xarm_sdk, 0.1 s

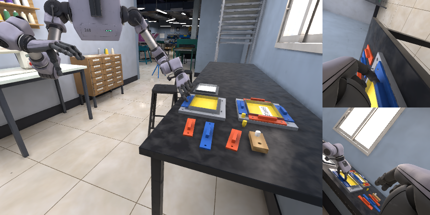R 487 -92 1034, 11 55 -83, 17 81 56, 96, tips 15 -12 123, 26 105 124, 5 106 125, -16 106 122, -40 102 103. L 455 464 841, 35 48 -80, -86 51 -7, 43, tips 15 -7 125, 24 -85 126, 5 -45 63, -12 -42 56, -28 -39 51. Base. Camera 1203 101 1132, -88 24 -40, 26 97 2
right.set_servo_cartesian([486.8, -92.0, 1033.7, 145.9, 0.0, 168.4])
right.set_gripper_position(850)
right.move_thumb(15.0, -12.1, 123.1)
right.move_index(25.9, 105.4, 124.4)
right.move_middle(5.0, 106.3, 125.3)
right.move_ring(-16.1, 106.2, 121.7)
right.move_little(-39.7, 102.0, 103.2)
left.set_servo_cartesian([454.9, 464.2, 840.8, -174.8, 36.3, -117.7])
left.set_gripper_position(378)
left.move_thumb(14.7, -7.3, 124.5)
left.move_index(24.0, -85.3, 125.5)
left.move_middle(5.0, -44.7, 63.3)
left.move_ring(-11.7, -41.9, 55.9)
left.move_little(-27.6, -39.4, 50.9)
base.move(0.0, 0.0, 0.0)

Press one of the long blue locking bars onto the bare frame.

right.set_servo_cartesian([486.6, -92.1, 1033.7, 145.9, 0.0, 168.4])
left.set_servo_cartesian([452.4, 463.5, 829.1, -175.0, 36.2, -117.7])
left.set_gripper_position(245)
left.move_thumb(19.1, -38.4, 120.4)
left.move_index(22.0, -56.7, 120.7)
left.move_middle(5.0, -44.7, 63.2)
left.move_ring(-11.5, -41.6, 56.4)
left.move_little(-27.3, -39.5, 50.8)
